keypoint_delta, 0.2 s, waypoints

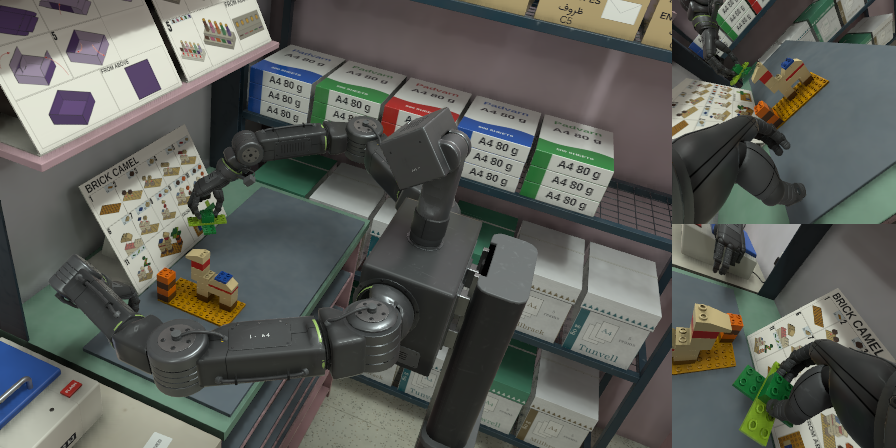R -208 849 1246, 1 100 0, -95 1 -30, 27, tips 12 20 104, 20 58 105, 6 59 106, -8 36 47, -18 35 43. L -326 920 915, -1 100 0, -37 0 -93, 44, tips 12 -11 104, 20 -67 105, 5 -67 105, -8 -34 55, -18 -32 49. Base. Camera 1024, 8 56 83, 99 -14 0

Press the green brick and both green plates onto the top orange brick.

R481491464482500501516499498t503522493i499487496m500491497r500500500l501499501 L500500500499500496502500504t500500500i500500500m500500500r500500500l500500500 B500500500
